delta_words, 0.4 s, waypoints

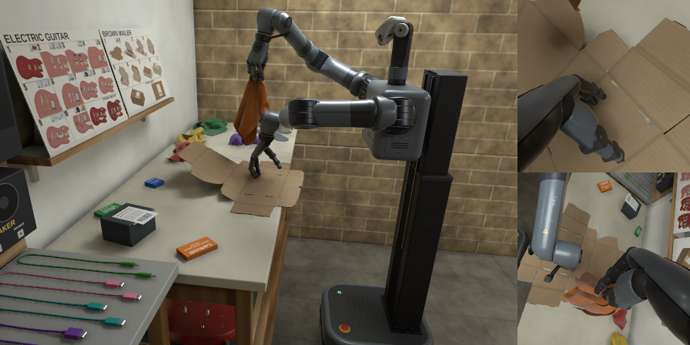R 14 204 1581, 10 88 46, -52 44 -73, 0, tips 9 50 120, 24 48 124, 6 59 129, -13 49 122. L 49 583 1518, 42 89 -16, 85 -45 -28, 89, tips 16 6 123, 28 -98 125, 6 -100 124, -17 -99 121. Base. Camera 1465, 1 37 93, 100 -2 0

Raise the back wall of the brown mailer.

R right 0 open 1t512525486i498479489m500480490r500499499 L right 1 down 1 near 1 tipaway 0 close 1t500500500i500499499m500500500r500500500 B500500500
